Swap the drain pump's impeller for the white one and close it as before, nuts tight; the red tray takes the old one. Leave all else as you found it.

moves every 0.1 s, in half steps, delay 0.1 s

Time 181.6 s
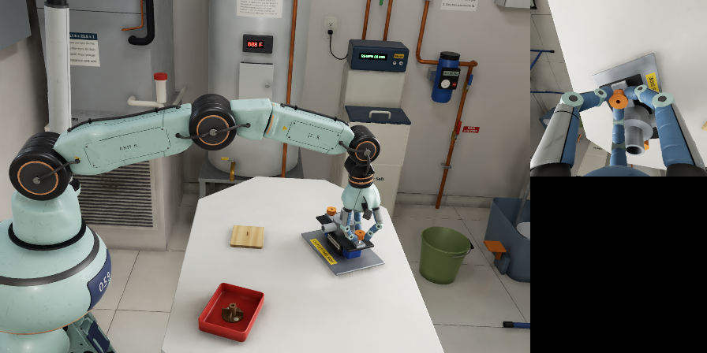C527 R570679521513599501413511549021t500482646i515509646m483510646e477601510

hold
hold
hold
R502504502
R501506504
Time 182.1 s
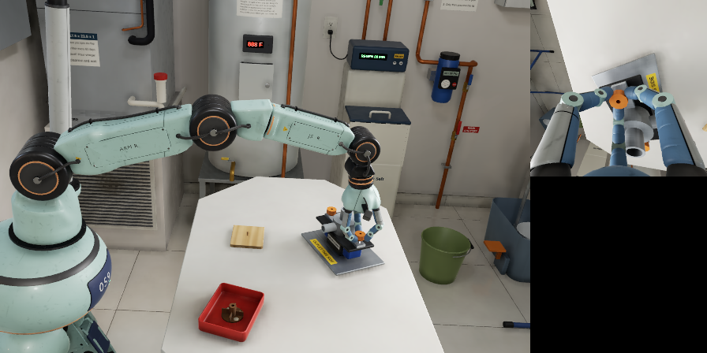C527 R570679521513599501413511549021t500482646i515509646m483510646e477601510

R501506504t500509496i487493493m515493493
R502504502
R502504502502514500500
R500502502504532501500
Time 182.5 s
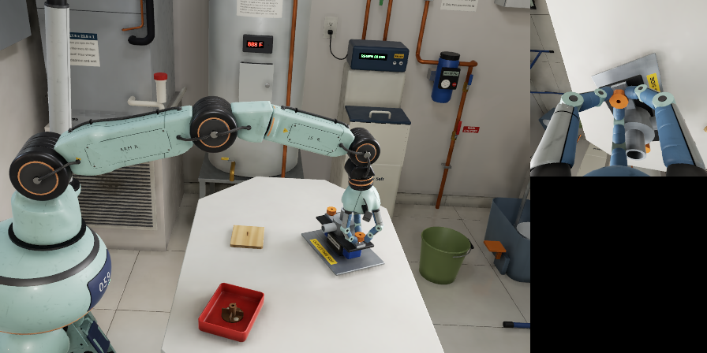C527 R570680522513599501413511549021t500482646i516509646m484510646e477603510

R500500502508550501500i485495493m513491493
R502500502512568502500
R504500501519582511500
R504498499527590520500
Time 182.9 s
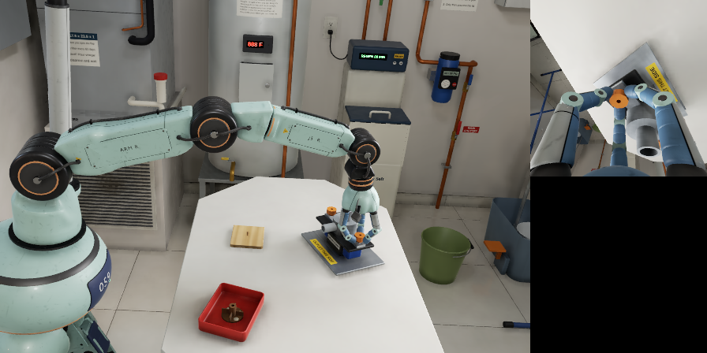C527 R570681522513599502436507577021t500482646i517508646m484511646e477603510

R502498498536596517500
R500498498539600510500t500508497i484496493m512490493
R500498500531602510500
R502498502520604517500i482496491m511489492
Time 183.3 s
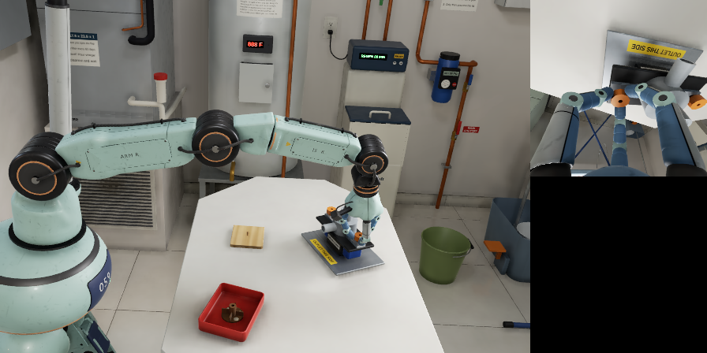C527 R570681521509598519502481598021t500483645i518508647m485512646e478606505

R503498505515602522500
R503498505515604524500
R503500505515604524500i482497492m511489493
R504500503513602524500
